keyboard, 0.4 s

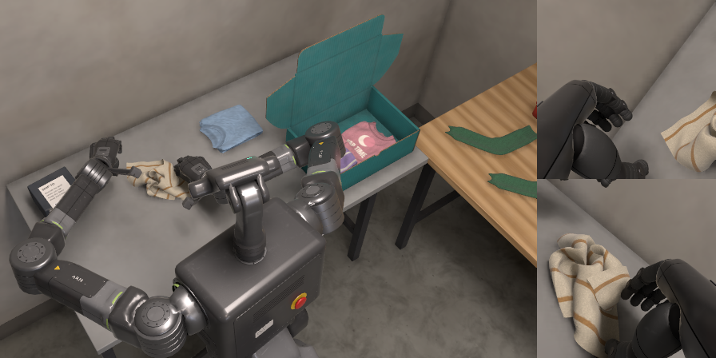R -194 1533 1134, -25 92 30, -59 -39 71, 50, tips 15 14 124, 21 79 125, 4 79 125, -12 79 122, -27 81 109. L -388 1454 1142, -1 94 34, 2 34 -94, 50, tips 15 -14 124, 21 -79 125, 4 -79 125, -12 -80 121, -28 -81 109. Base. Camera 1560, 3 80 60, 100 -3 0

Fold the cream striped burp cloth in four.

R> d8 s6 q1 z7 L> d1 f17 w31 i1 e1
